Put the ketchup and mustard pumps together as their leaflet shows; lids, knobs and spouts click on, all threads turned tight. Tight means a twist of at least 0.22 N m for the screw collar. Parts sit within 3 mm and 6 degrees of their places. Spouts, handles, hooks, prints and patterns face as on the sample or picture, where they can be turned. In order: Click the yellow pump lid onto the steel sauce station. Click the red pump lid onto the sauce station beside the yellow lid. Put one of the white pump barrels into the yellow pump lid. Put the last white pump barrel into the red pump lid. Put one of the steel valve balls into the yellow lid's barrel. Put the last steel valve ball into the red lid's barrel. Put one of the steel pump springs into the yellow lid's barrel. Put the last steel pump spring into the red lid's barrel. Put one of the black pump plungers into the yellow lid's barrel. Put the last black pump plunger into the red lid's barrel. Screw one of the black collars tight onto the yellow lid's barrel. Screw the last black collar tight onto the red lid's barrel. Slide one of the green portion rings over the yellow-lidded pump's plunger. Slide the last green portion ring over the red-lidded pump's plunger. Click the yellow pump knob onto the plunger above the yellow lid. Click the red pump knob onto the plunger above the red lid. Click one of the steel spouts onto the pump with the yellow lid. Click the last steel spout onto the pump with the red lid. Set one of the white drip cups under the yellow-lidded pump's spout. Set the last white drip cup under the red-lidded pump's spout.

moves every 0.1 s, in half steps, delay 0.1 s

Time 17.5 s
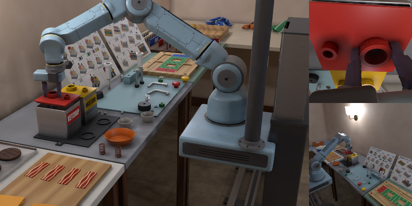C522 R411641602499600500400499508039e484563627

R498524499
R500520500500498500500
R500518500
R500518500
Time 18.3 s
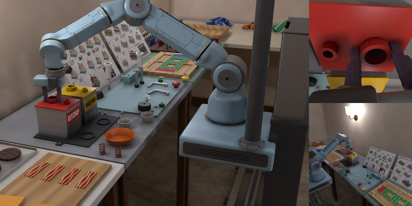C522 R410646602500600500400500508039e483566627

hold
R500520500
R500512500
R500504500
R500498500
R500496500
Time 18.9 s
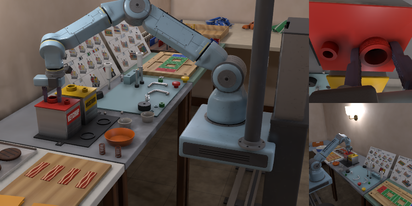C522 R410646602500600500400500508039e483566627

hold
hold
R500498500500500500511
hold
R503486500
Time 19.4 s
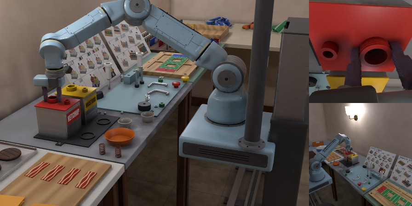C522 R410646602500600500400500508042e483565627

R506472502502502501500
R510468519502504501500
R516474540500508500504
R522484567498520499500
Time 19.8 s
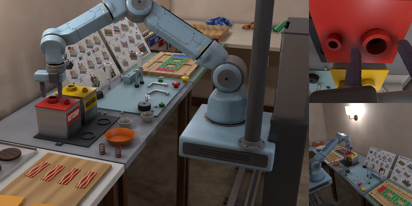C522 R411642602499600500400499508050e485562628

R526490586500532500500
R528494599500540500500e535482551
R530494600500544500500
R531494601500544500500
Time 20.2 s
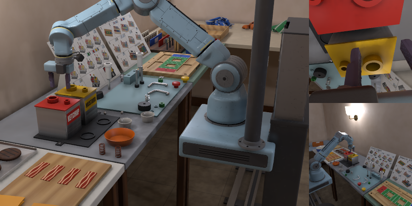C522 R416638621499600500405499530054e492557637

R531494598500544500500
R530494600498544499500
R530494600498544499500
R530494600500544500500
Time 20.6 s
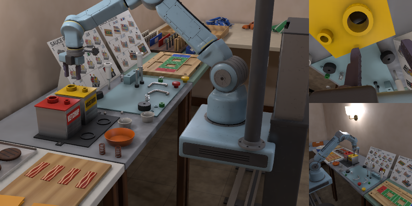C522 R423637642500600500420500560054e499554645

R530492600500544500500
R530494600500544500500
R528494601500544500500
R530494600500542500500e521508537
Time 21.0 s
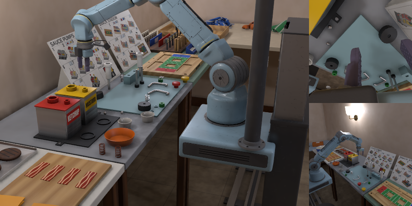C522 R429635664500600500444500583054e505553652

R530494600500542500500e518512537
R530494600500544500500e515514534
R530494597500544500500e511516533
R530494600500544500500e510520535
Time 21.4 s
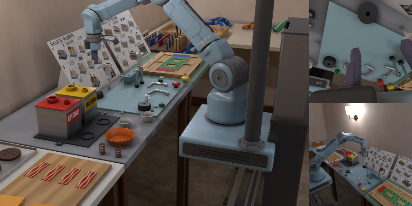C522 R435634686500600499474500597054e508555660

R530494597500542500500
R526496586500532500500
R521502574500520500500
R512510547500510500500
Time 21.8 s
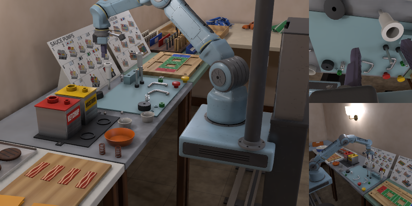C522 R441633707500600499504501600054e510560667

R507516522
R502512507
hold
hold
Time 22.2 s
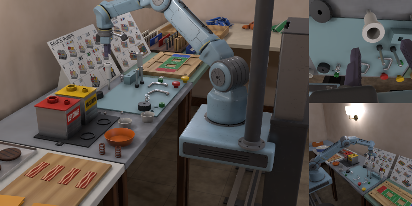C522 R443635714500600499508501600054e510564670

hold
R500514500
R500528500
R500542500501500498500
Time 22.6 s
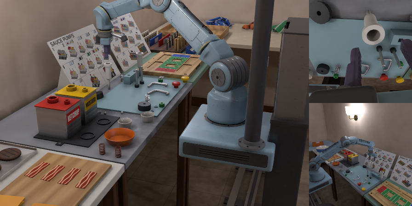C522 R443637714500600499508501600054e510564671

R500546503
R500540503
R500528503
R500512500
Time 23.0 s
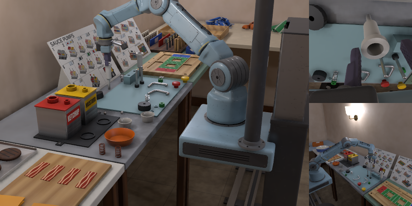C522 R443646714500600500508500600054e509567672

R500504500
hold
R500500500500500500460
R500500500500500500460
R500500500500500500460
